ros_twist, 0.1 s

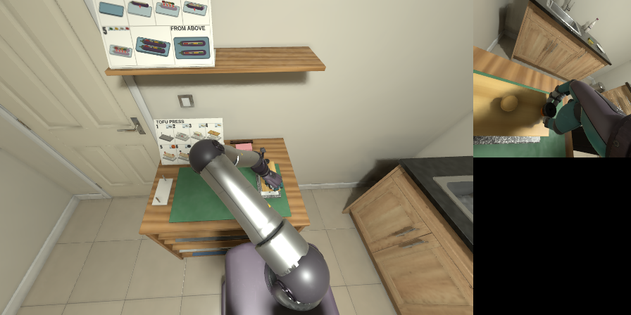R 481 -66 117, 0 0 -100, -34 -94 0, 27, tips 15 25 124, 24 67 125, 6 66 125, -10 41 66, -21 39 59. Base. Camera 19 151 933, 63 -3 -77, -5 -100 0

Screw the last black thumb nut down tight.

twist: {linear: {x: 0.001, y: 0.006, z: 0.004}, angular: {x: 0.08, y: 0.00, z: -0.35}}
gripper: {position: 0.011}
thumb: {thumb_x: 0.000, thumb_y: -0.011, thumb_z: -0.002}
index: {index_x: -0.002, index_y: -0.011, index_z: -0.010}
middle: {middle_x: 0.000, middle_y: 0.000, middle_z: 0.000}
ring: {ring_x: 0.000, ring_y: 0.000, ring_z: 0.000}
little: {little_x: 0.000, little_y: 0.000, little_z: 0.000}
cmd_vel: {linear: {x: 0.000, y: 0.000}, angular: {z: 0.00}}
